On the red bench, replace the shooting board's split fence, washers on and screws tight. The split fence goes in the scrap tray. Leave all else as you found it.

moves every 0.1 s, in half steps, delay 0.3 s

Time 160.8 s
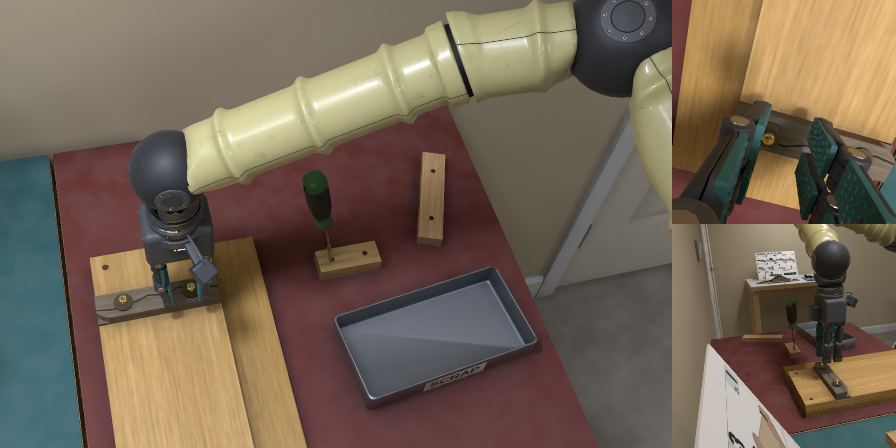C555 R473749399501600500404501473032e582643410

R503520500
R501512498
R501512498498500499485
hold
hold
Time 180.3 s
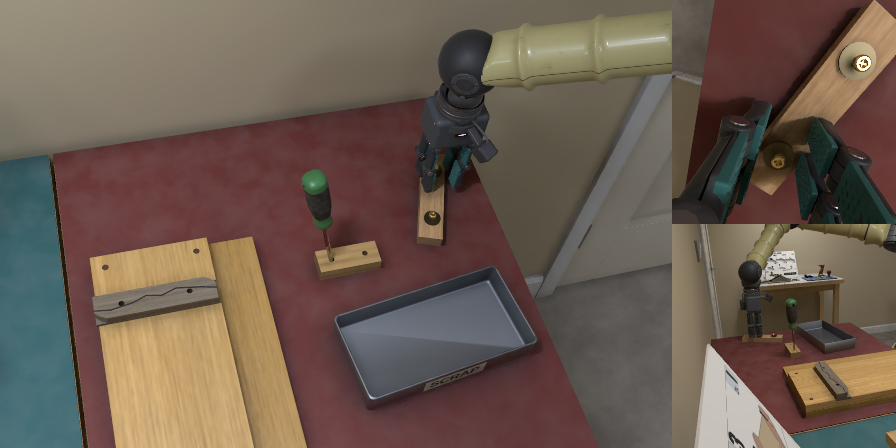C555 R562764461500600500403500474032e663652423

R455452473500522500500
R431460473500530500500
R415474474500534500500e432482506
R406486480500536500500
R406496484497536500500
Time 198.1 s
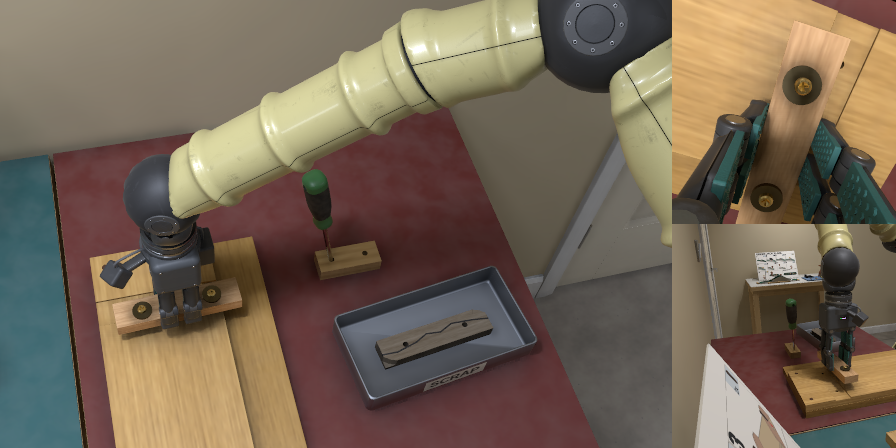C555 R471753394500600501469499595036e567622391

hold
hold
R489504512494500498500
R480510525488500496500
R476514530488500496500
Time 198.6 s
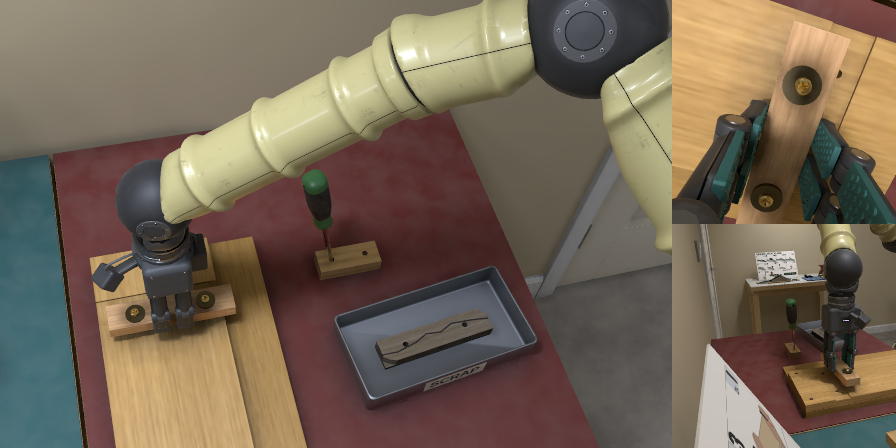C555 R469754393500600501473499596036e565623390

R479514526491500499500
R488512513494500501500
R495514504
R497508505500500500500e499514504
R498504506503500500500
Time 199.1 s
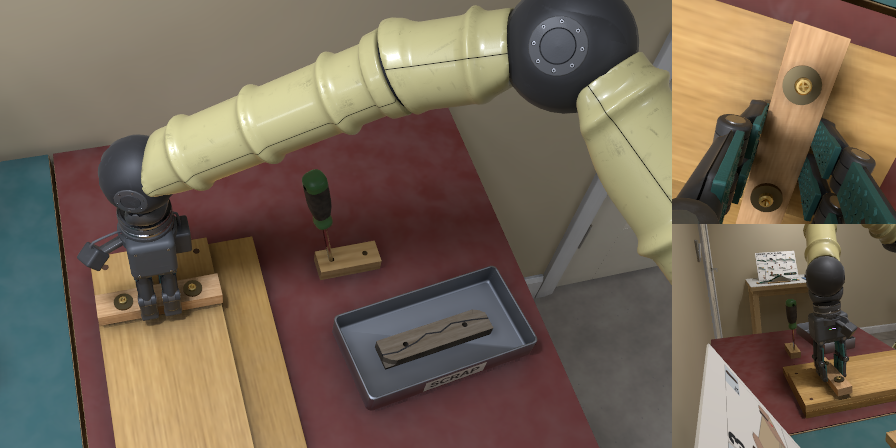C555 R464757399503600492473508596036e564633395

R500502503508500503500
R501504498515500506500
R502504497512500504500
R501504496
hold
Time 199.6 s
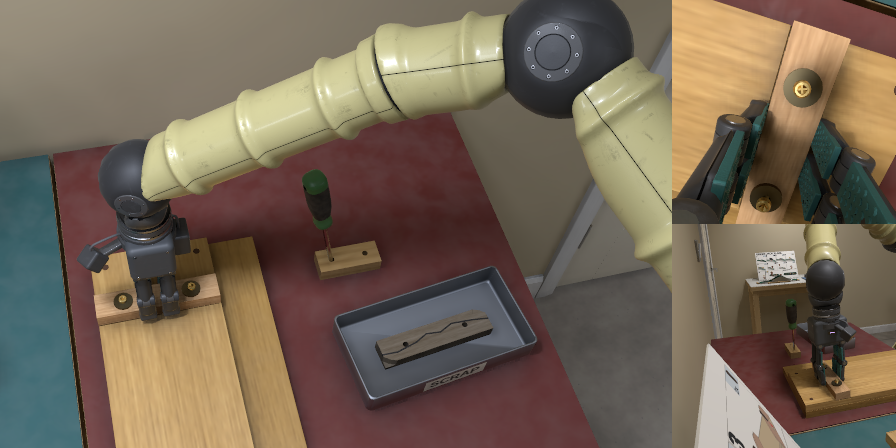C555 R464759400501600496473504596036e563635395

R501504498500502500516
hold
hold
hold
hold
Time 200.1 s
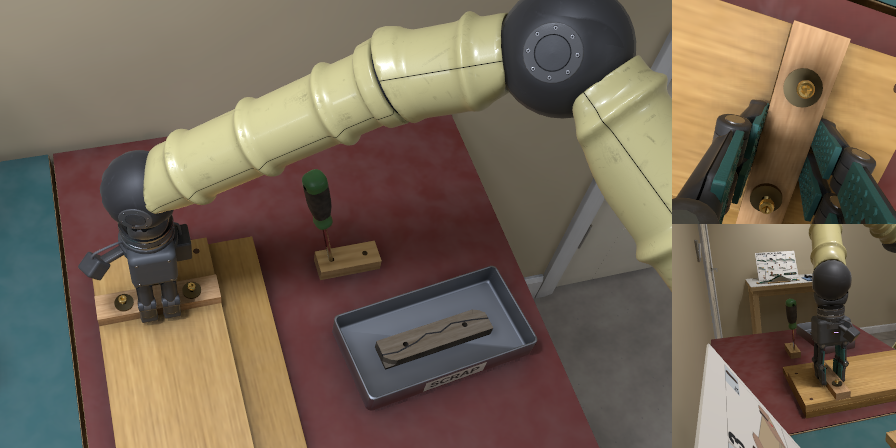C555 R464760399500600500474500596042e562632392

hold
hold
R500484500
R500466500
R500458497
R500464497500506500500
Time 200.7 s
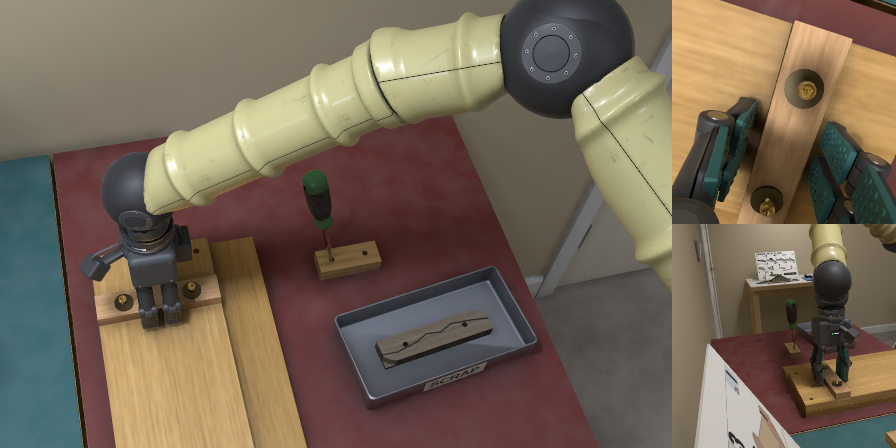C555 R464760399500600500474500596052e562632392

R500478500500546500500e498476486
R502490501500582500500e487472473
R514482505500566500500
R529466511500538500500
R543448519500528500500
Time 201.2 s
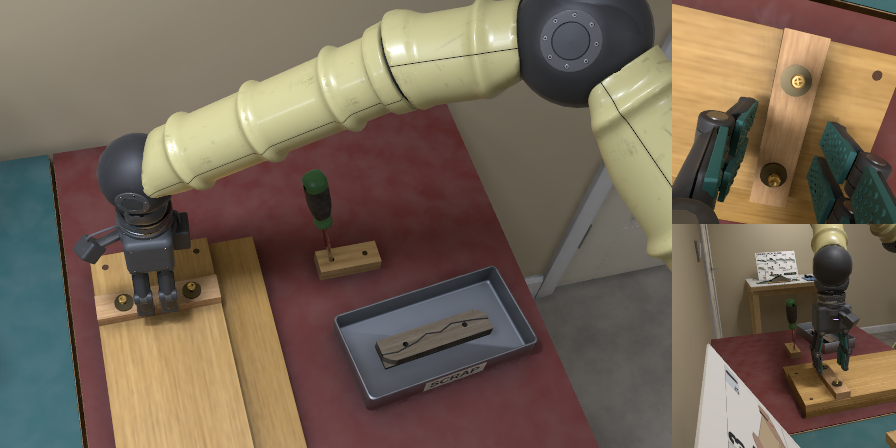C555 R464752399500600500481500598052e563626390

R554440521500530500500
R555434522500534500500
R555432522498534499500
R557434523499532494500
R557436523497532490500e544456490
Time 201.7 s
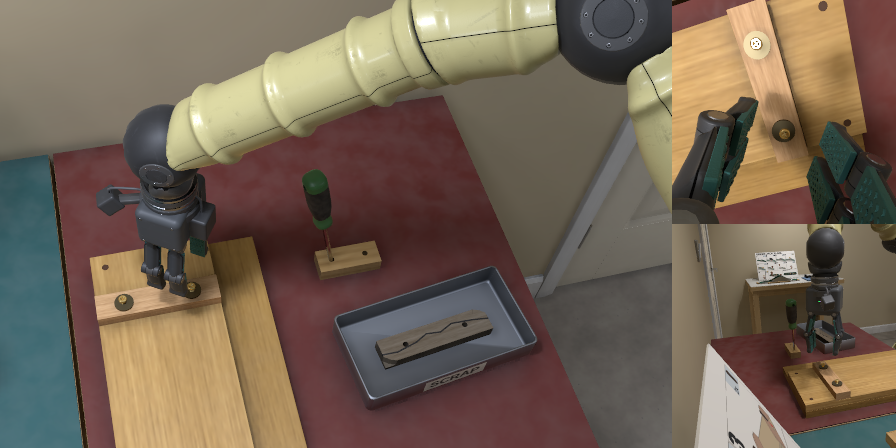C555 R473741403500600500533500594052e569613386

R555436522498532489500e541462490
R557438523498532489508
R561446529498532489500
R562460534499532487500
R563476543501532488500
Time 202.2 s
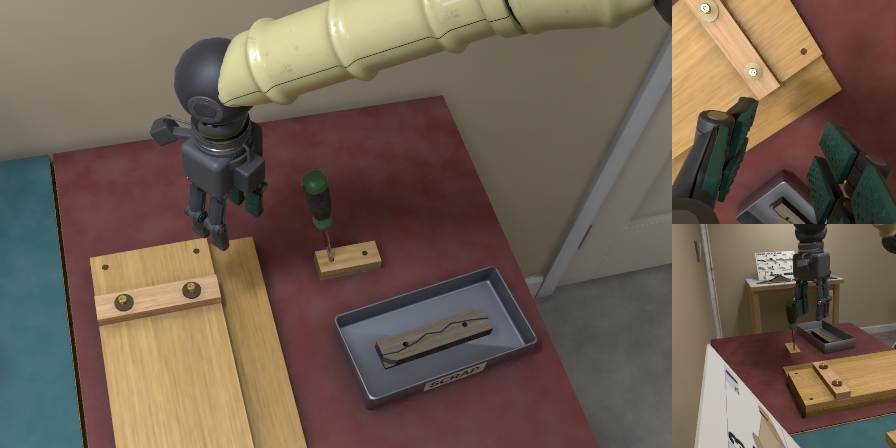C555 R488723409504600499561498579052e583598383

R564488548501532488500
R557496543501526488500e514498508
R544498534501520488500
R523500519500512493500
R507500505
